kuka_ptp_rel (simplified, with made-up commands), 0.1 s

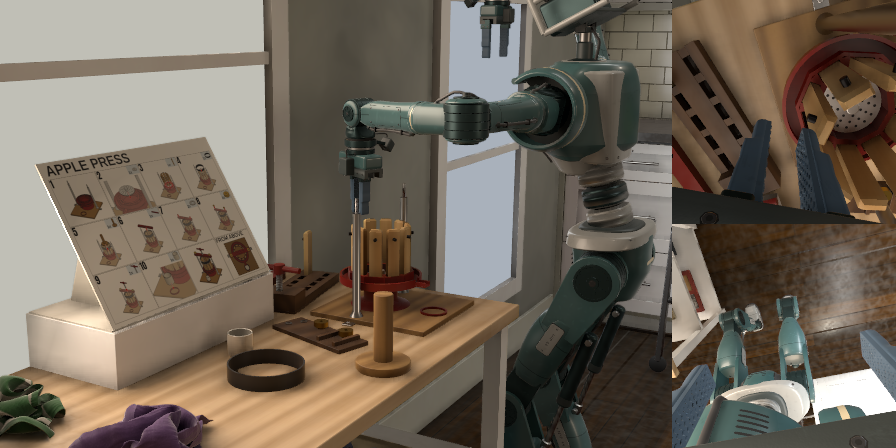R joints 156 38 -110 102 -37 104 -119, 313 -161 523, 0 0 -100, 0 -100 0, 110. L joints 102 86 -103 108 -89 88 -97, 376 439 205, 0 -1 -100, -87 49 -1, 21. Torso joints 420. Base. Camera -605 2162 601, 51 -84 -21, -86 -52 0

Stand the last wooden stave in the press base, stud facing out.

R: PTP_REL {A1 -0.01, A2 -0.01, A3 0.06, A4 0.00, A5 0.00, A6 0.02, A7 0.04}
L: PTP_REL {A1 -0.19, A2 -4.36, A3 -1.56, A4 -3.89, A5 1.15, A6 -2.00, A7 4.89}
L: GRIP(23.8)
